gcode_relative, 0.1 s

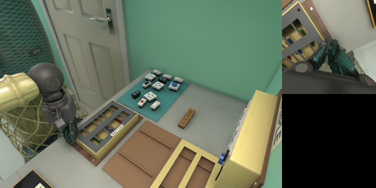R 541 -239 839, 1 -2 -100, -88 -47 0, 7. Camera 924 -485 1321, -31 70 -64, 93 37 -4

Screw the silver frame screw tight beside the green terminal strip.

G91 G1 X-1.3 Y-0.6 Z0.1 A-0.1 B0.0 C-5.9 S0.0
